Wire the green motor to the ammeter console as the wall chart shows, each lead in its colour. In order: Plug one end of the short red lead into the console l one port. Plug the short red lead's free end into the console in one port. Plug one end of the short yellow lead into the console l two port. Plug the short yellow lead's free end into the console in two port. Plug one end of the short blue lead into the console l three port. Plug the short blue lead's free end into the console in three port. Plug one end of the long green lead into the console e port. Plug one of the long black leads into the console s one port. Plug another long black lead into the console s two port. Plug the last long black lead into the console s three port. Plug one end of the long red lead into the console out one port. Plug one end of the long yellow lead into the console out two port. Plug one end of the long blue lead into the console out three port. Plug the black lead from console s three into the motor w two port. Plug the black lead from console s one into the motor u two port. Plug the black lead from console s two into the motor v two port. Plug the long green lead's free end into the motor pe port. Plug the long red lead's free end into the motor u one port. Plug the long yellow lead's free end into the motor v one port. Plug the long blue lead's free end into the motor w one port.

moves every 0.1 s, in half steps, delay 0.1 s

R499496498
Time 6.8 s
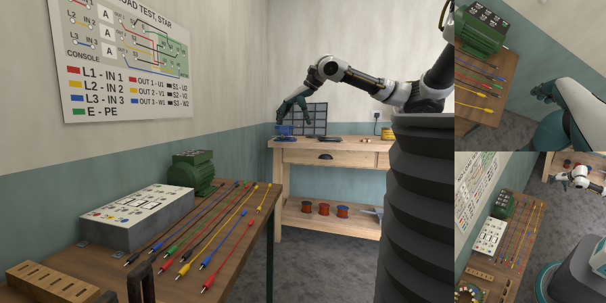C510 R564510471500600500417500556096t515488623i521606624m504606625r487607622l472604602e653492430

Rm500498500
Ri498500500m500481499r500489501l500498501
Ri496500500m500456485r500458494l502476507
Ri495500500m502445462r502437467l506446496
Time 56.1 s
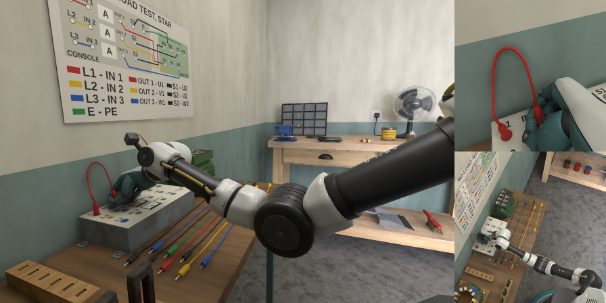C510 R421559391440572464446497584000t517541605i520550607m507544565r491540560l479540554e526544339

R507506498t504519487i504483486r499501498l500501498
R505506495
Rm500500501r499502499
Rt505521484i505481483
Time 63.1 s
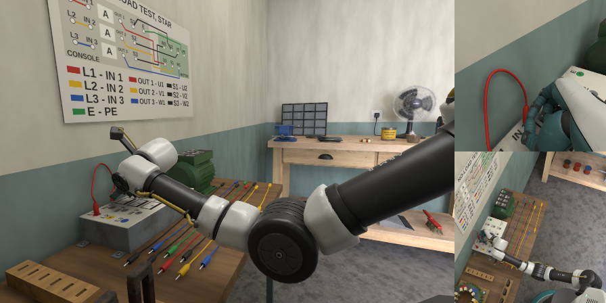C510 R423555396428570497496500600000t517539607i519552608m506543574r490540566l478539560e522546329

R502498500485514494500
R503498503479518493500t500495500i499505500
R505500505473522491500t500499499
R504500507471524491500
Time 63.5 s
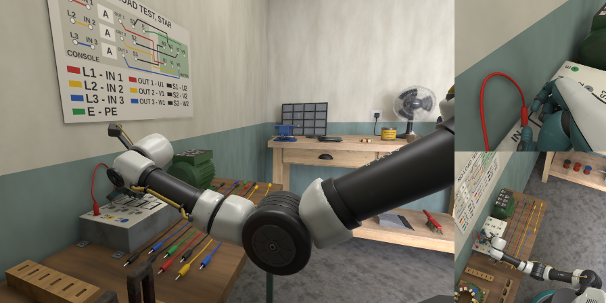C510 R423555397430571497504509599014t517526608i517567608m506544574r490540566l479539560e519543329

R502500507471526491500
R502500507474524489500
R503498505476522490500
R505498503481516493500
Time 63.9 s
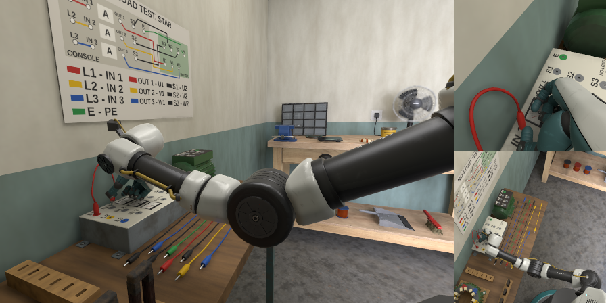C510 R424557399434575493525530592014t517527607i517567608m506544574r490540566l479539560e513530333

R504498501489510495500
hold
R502494499498502500500
R503496497
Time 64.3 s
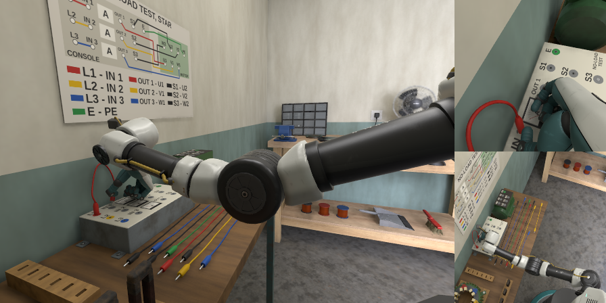C510 R424557400436577492531535588014t517527607i517567608m506544574r490540566l479539560e511527334

hold
hold
hold
R498496493500506506500
R492496490501512513500
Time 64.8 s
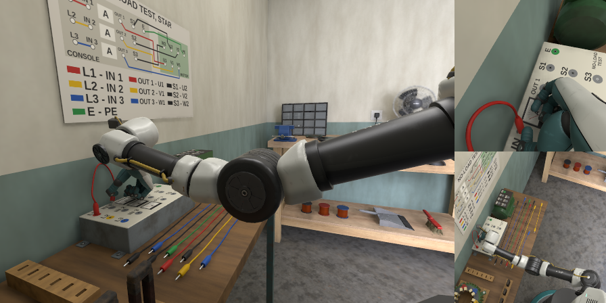C510 R424557400436576492532536588014t517527607i517567608m506544574r490540566l479539560e511526334

R488498489499512512500
R485496492500506508500
R485494494
R489496495
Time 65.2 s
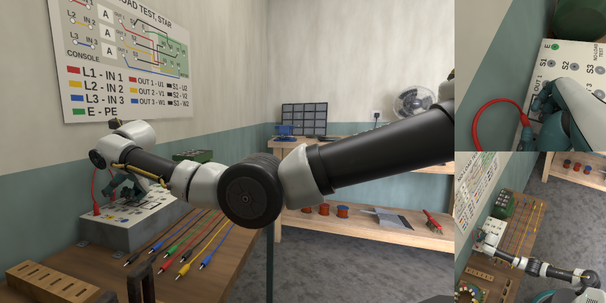C510 R421557399430572496535539585014t517527607i517567608m506544574r490540566l479539560e511528332

R493496496
R499496498500502500500
hold
hold
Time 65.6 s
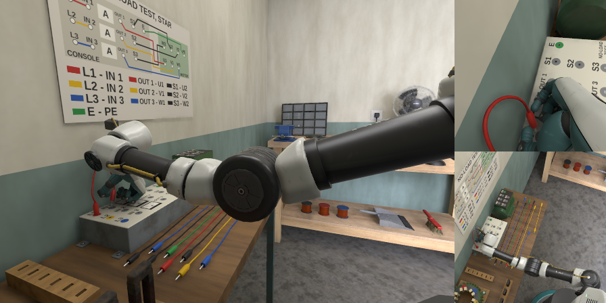C510 R419557398430571496535539585014t517527607i517567608m506544574r490540566l479539560e510525332

hold
R504496499t500505500i501495500
hold
R504494499i501494500
Ri500494500
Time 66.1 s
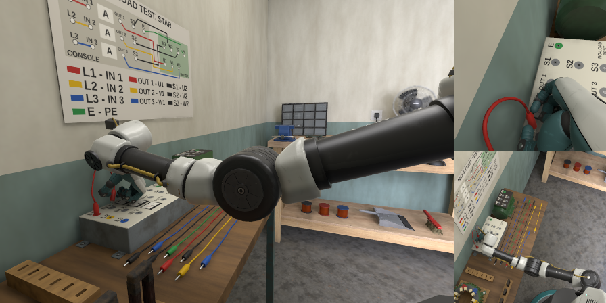C510 R419557399430571497535539585009t517530607i518564608m506544574r490540566l479539560e510525332

Rt500501500i500495500
Rt500498500i500494500
Rt500496500i501494500
Ri501494500
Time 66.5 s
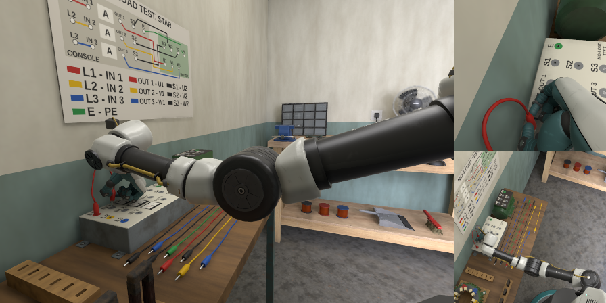C510 R420556399430571497535539585004t517531607i518557609m506544574r490540566l479539560e510525332

Rt500501499i500499499
Rt501507498i501497497m500500499r500500499l500500499
Rt501511496i501494495m500500497r500500497l500500497
Rt501511496i502491495
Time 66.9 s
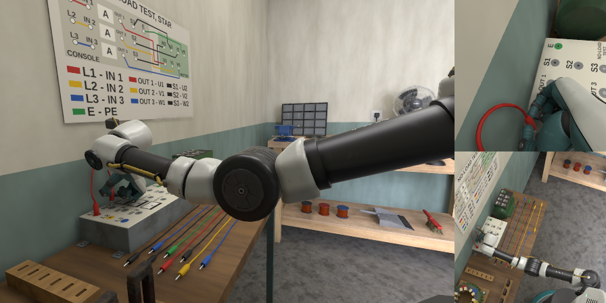C510 R420556399430571497535539585003t517531606i519554608m506544574r490540566l479539560e510525332

Ri502490494m500500497r500500497l501500497
Ri501489494m500500497r500500497l501501498
Rm500500497l501501498
R502498499m500500497r500500497l500500498
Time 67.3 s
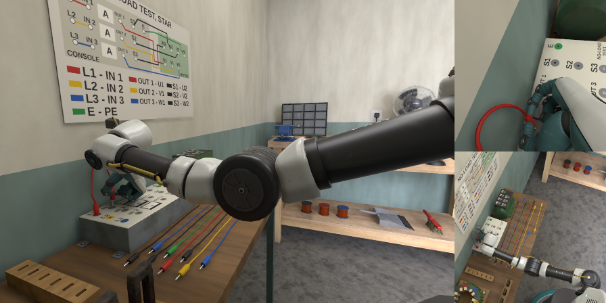C510 R420556399430571497535539585000t518534606i522554608m506544570r490540562l479540556e510525332

hold
Rt501509495m500500497r500501497l500500498
R505494497t502513493i497487491m500500497l500501498
R507486496t502513492i497486490m500500497l500501498
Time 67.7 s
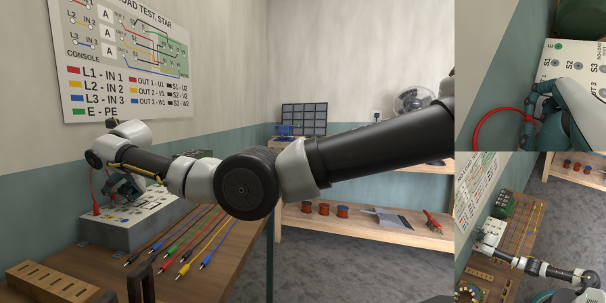C510 R420556399430571497535539585000t518534606i524553608m506544567r490540559l479540554e510525332

R510482492504494501500i499485489m500500497r499501498
R509478490511486505500t503513493m500501498l500501499
R507484487517478506500i502485490r499501499l500501499
R501488486521472507500
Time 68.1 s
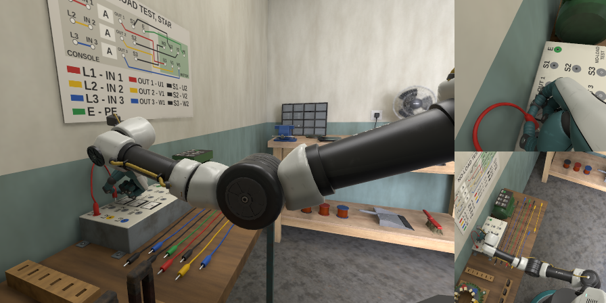C510 R421554398430571496531536588000t518535606i519554608m506544563r490541557l478541552e512529332

R501492486523470508500r500502499
R501494488522470510500
R501494488522470510500
R501494488522468510500
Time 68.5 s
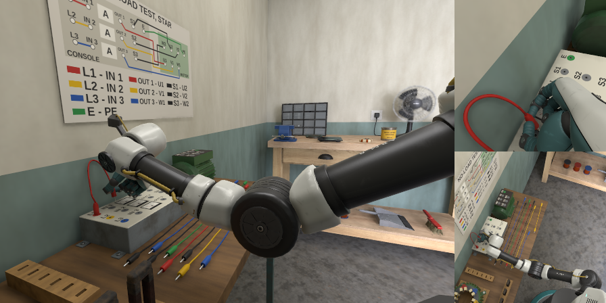C510 R421553396427568492511524597000t518535606i519554608m506545563r490543556l478542551e517539330

R501492488523468508500
R501492488525470508500
R501494488521474507500
R500496490515480506500
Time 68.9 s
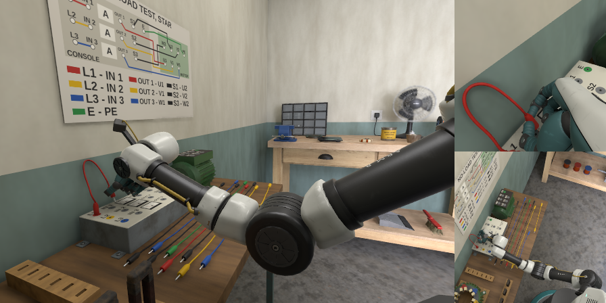C510 R421552393426566486488507599000t518535606i519554608m506545563r490543556l478542551e522545330

R500494494509488504500
R501496496
hold
hold
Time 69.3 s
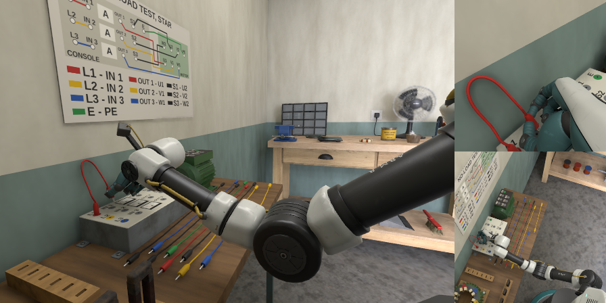C510 R421552392425565484479499598000t518535606i519554608m506545563r490543556l478542551e524548331

R497500495
R494504492502500499500
R492506490505498497500
R494506492507500498500
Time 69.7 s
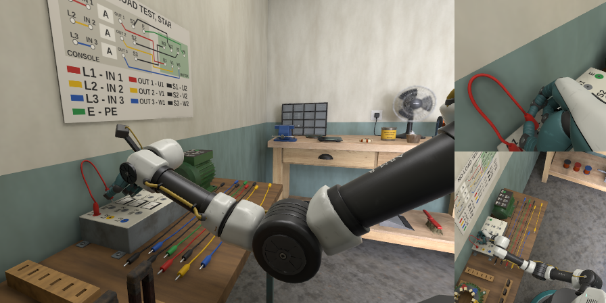C510 R420553392426566485478498598000t518535606i519554608m506545563r490543556l478542551e524547330

R495506495504500499500
R498506500
R500506500
R500504502
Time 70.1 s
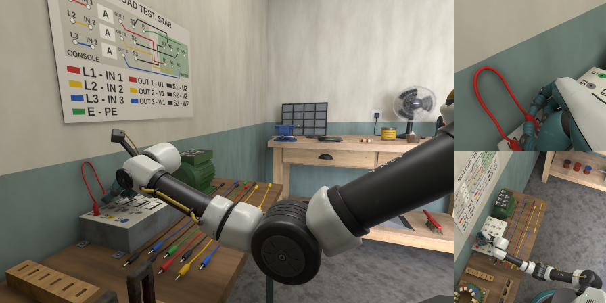C510 R419555392426566486478497597000t518535606i519554608m506545563r490543556l478542551e523547329

R500502500
R502500500500500498500
R513500499502500492500
R521498499503500486500
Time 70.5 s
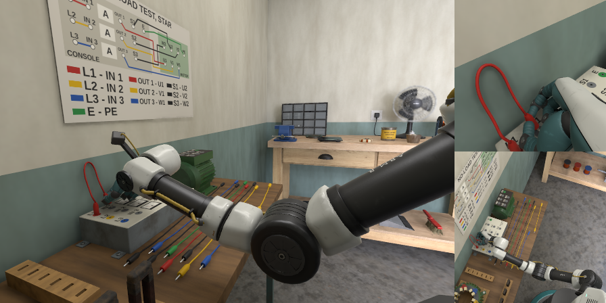C510 R419556392427567486478497597000t518535606i519554608m506545563r490543556l478542551e523547330

R519500499503502488500
R511502499
hold
hold
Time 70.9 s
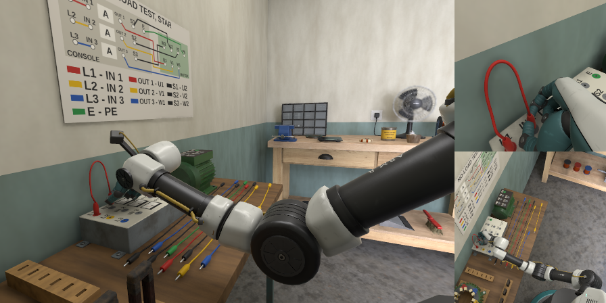C510 R421556392431571487479496598000t519534606i519555609m506545563r490543556l478542551e523547329

Rt501512493i503484488
hold
hold
R505506497t502518490i505479483
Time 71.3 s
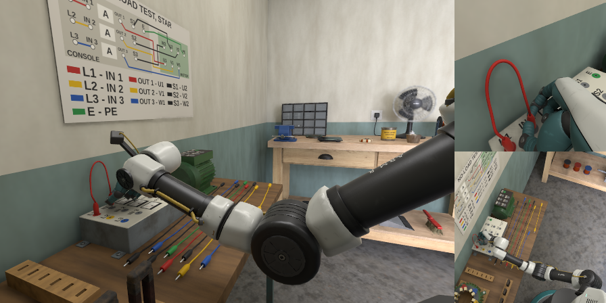C510 R421557392431571487479496598000t519534606i519555609m506545563r490543556l478542551e523547329

R505510497t502519488i505478481
R503514495
R503516495
hold
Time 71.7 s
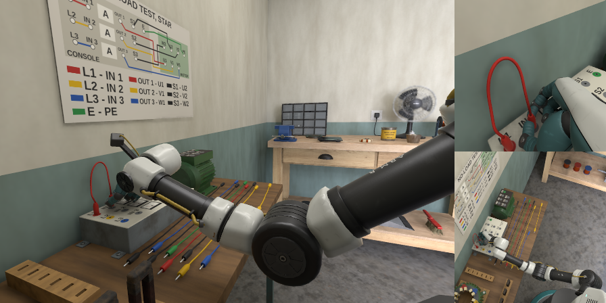C510 R421558392430571488479496598000t519535605i519554608m506545563r490543556l478542551e524548329

hold
hold
hold
R503506497t501514493i504483488
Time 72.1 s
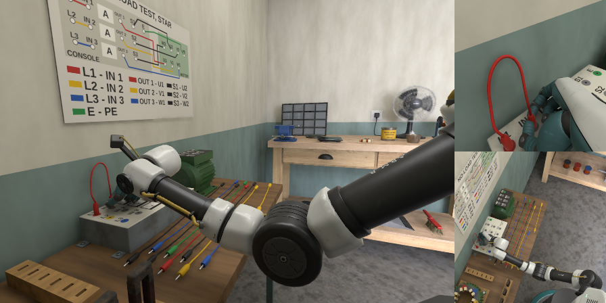C510 R421558392430571488479496598000t519535605i519554608m506545563r490543556l478542551e524548329

R501504496t500505498i501493497
R501498496t500499500i500501500
R503492495t500496501i500503500
R501484494t500495500i500504499
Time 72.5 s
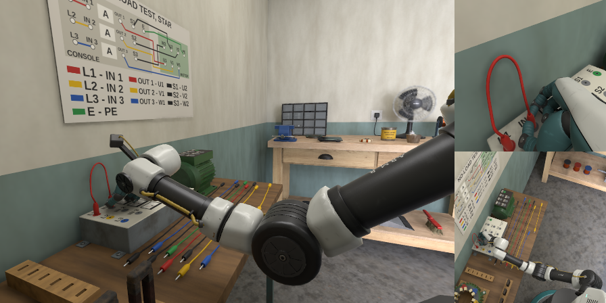C510 R421558392431571488479496598001t519534606i519556609m506545563r490543556l478542551e523547329

R501478494t500496500
R501470496t500500499
R503470497t499505500i500495500m500499511r500497511l501497509
R503476497
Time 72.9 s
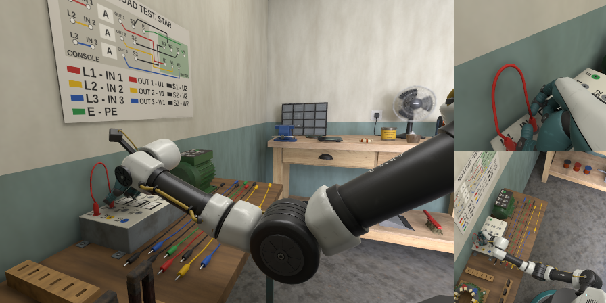C510 R421555392431571487479497598006t519530606i519559608m506545563r490543556l478542551e523547329

R502486499t499504501i500495500
Rt500503500i501495499
R500494498t500503500i501494499
Rt500503500
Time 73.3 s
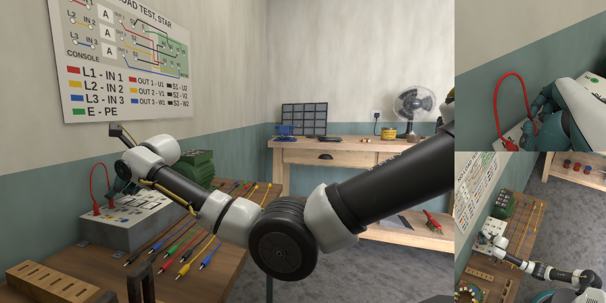C510 R421553392431572487479497598000t518536606i519553609m506544574r490540566l479539560e522546330

R501496496t500503500i501495498
R501500496t500505500
R501502496i500499499
Rt500501499i500498498
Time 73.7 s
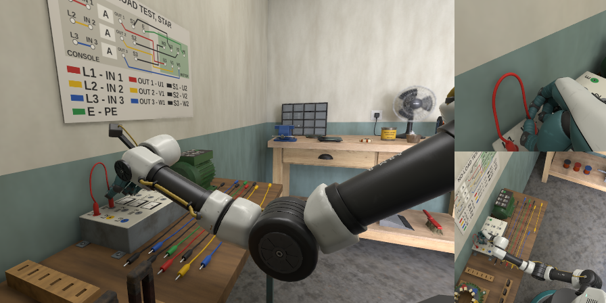C510 R421553392431571487479497598000t518538607i520551609m506544574r490540566l479539560e522546330

Rt501511493i502488492m500500499r500500498l500501498
Rt503520485i505480483m500500497r500500497l501500497
Rt504526479i506475477l501500497
Ri506477479m500500497r500500497l501500497
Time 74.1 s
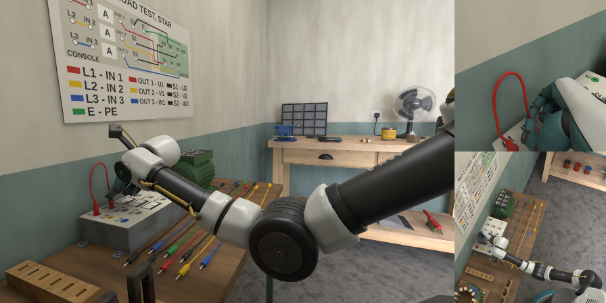C510 R421553392431571487479497598000t518540605i520550607m506544572r490540564l479539558e522546329

Rt504525481m500500497r500500497
Rm500500497l500500498
R503502497m500500497r500500497l500500498
R505510497i506477479m500500497l500501498
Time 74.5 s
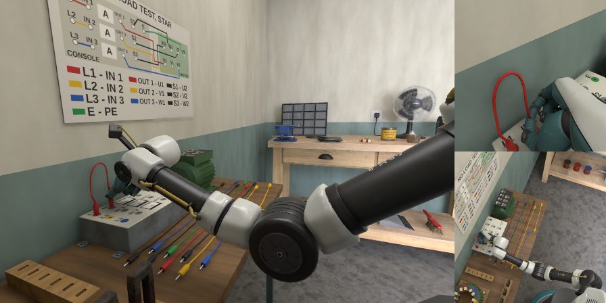C510 R421553392431571487479497598000t518541605i520550607m507544568r490540561l479539555e523546329

R505520497m500500497r500501497l500501498
R503528497m500500497r500501497l500501498
R501536496m500500497l500501498
R502542499m500501498r500501498
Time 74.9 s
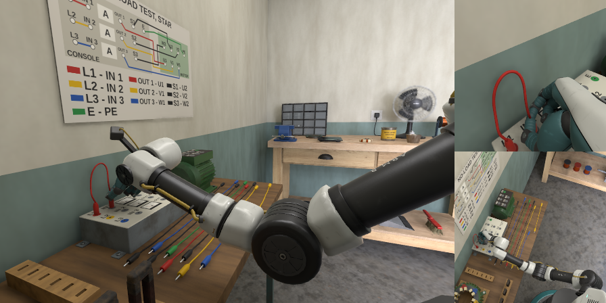C510 R421554392430570488479495598000t518541605i520550606m507544565r490541558l478540552e523547329

R504546499l500501499
R507550498i506477480m500501499r500501499
R507552498r499502499
R505552495
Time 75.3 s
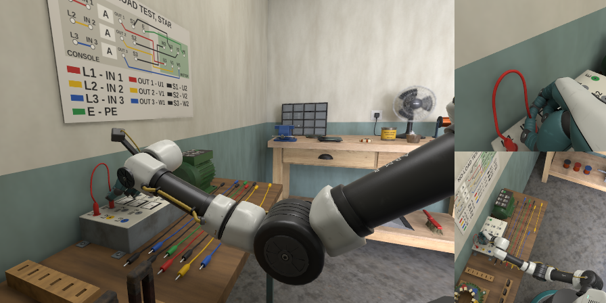C510 R421554392429569488479495598000t519541604i520550605m507545563r490542556l478541551e524547329

hold
Ri505477481
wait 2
R505540495t503522484i505480484m500500501r500500501
R505530497t500511494i501492494m500499505l501498502
R506514500t499496501i499507501m500501507r500498505l500499505
